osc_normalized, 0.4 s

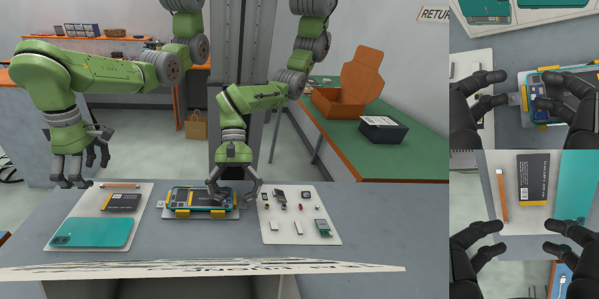R 470 -389 84, 0 0 -100, 100 0 0, 52, tips 18 -34 133, 18 34 133, -18 34 133, -18 -34 133. L 503 -35 37, 63 3 -78, -12 -99 -13, 43, tips 18 29 130, 18 -30 130, -18 -30 131, -18 21 123. Base. Camera 861 -71 440, -82 2 -57, 0 100 3

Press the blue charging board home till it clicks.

[0.010, 0.001, -0.005, 0.000, 0.000, 0.000, 0.16, 0.000, 0.000, 0.000, 0.000, 0.000, 0.000, 0.000, 0.000, 0.000, 0.000, 0.000, 0.000, -0.018, 0.026, 0.241, -0.002, 0.000, 0.184, 0.31, 0.000, 0.000, 0.000, 0.000, 0.000, 0.000, 0.000, 0.000, 0.000, 0.000, 0.008, -0.003, 0.000, 0.000, 0.000]
